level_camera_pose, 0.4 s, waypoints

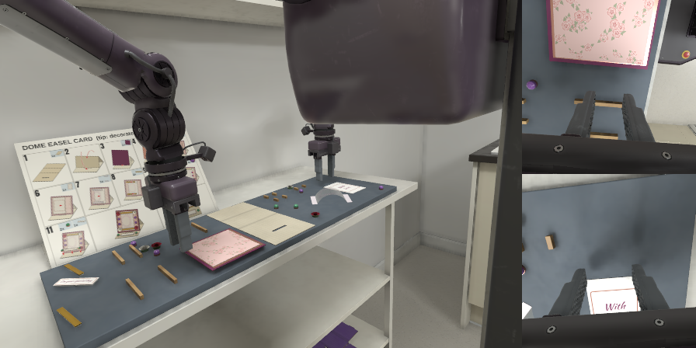R 192 272 1014, -1 100 1, 77 0 64, 50. L -167 242 524, 2 100 2, 66 0 -75, 30. Base. Camera 1221, -2 24 97, 100 8 0
R548568504499600501577500564050 L458560381502600502566500425030 B500500500

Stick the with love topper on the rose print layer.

R549574503499600501577500564050
